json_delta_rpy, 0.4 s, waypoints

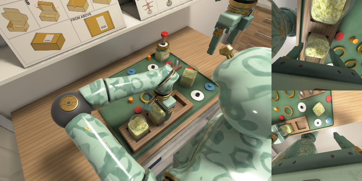R 325 -255 334, 0 1 -100, -1 -100 -1, 110. L 346 5 103, 0 0 -100, 100 -1 0, 88. Base. Camera 135 260 662, 51 -34 -79, -59 -80 -4

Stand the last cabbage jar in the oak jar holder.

{"right": {"position": {"x": 23.6, "y": -8.5, "z": -34.2}, "rotation": {"roll": 0.0, "pitch": 0.1, "yaw": -15.3}, "grip": 0.85}, "left": {"position": {"x": 14.8, "y": 31.8, "z": 77.3}, "rotation": {"roll": -0.1, "pitch": -0.1, "yaw": 0.5}, "grip": 0.54}}
